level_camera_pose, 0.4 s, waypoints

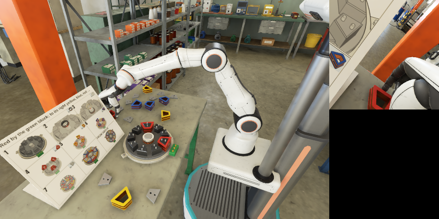R -314 626 838, -1 100 0, -93 0 37, 33, tips 21 28 177, 22 104 178, 8 62 105, -14 57 94, -30 55 85. Base. Camera 660, 0 58 81, 100 0 0
R421657460499600500407500537033t500500500i500500500m500500500r500500500l500500500 B500500500

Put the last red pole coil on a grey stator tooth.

R421657460499600500407499537015t501507499i500491499r500500499
